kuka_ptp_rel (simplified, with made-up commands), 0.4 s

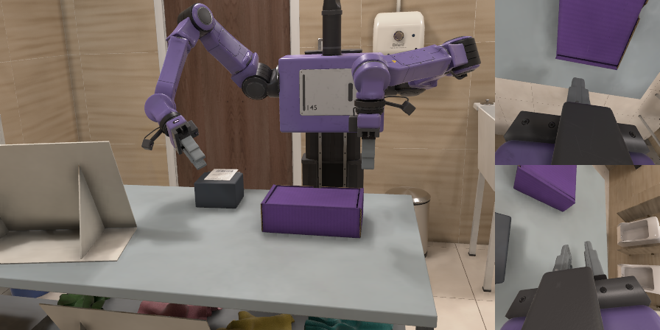R joints 153 33 -16 105 -140 52 -23, 550 -320 164, 51 64 -57, 66 14 74, 26. L joints 109 24 72 76 -40 -101 -13, 579 104 167, 2 -1 -100, -100 6 -2, 0. Torso joints 727. Base. Camera 1769 61 493, -94 -20 -26, -19 98 -4

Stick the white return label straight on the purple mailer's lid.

R: PTP_REL {A1 4.58, A2 4.36, A3 -17.01, A4 2.09, A5 -1.78, A6 19.93, A7 -31.21}
L: GRIP(0.2)
